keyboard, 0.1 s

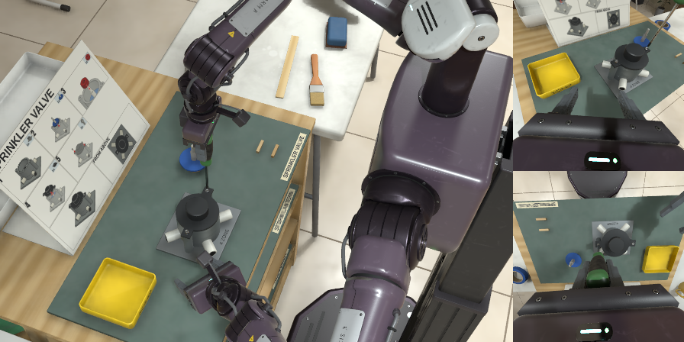R -95 1175 896, -1 100 0, -30 0 -96, 29. L -107 1305 665, -44 64 63, 82 0 58, 76. Base. Camera 1434, 1 81 58, 100 -1 0

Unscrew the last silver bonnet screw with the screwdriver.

R> f1 x29
